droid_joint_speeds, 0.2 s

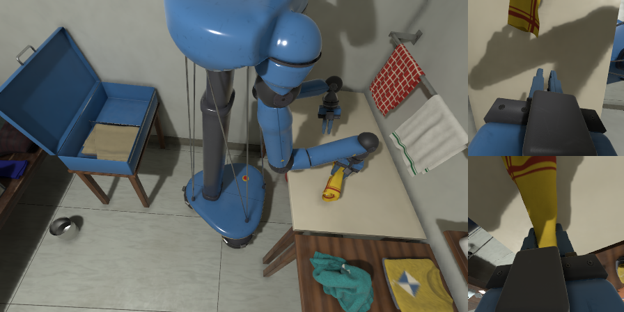R joints -19 11 103 0 -114 -59, 465 -80 377, 0 0 -100, 98 -21 0, 38. L joints -1 -11 130 20 -103 -84, 398 133 410, 24 -34 -91, -97 1 -26, 14. Torso joints 691. Base. Camera 42 -722 1215, -5 58 -81, 97 22 10

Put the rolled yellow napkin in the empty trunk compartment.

[0.02, -0.01, 0.02, 0.01, 0.00, -0.01, 0.64, -0.04, 0.00, 0.01, -0.02, 0.01, 0.03, 0.85, 0.000, -0.006, -0.005, -0.04]
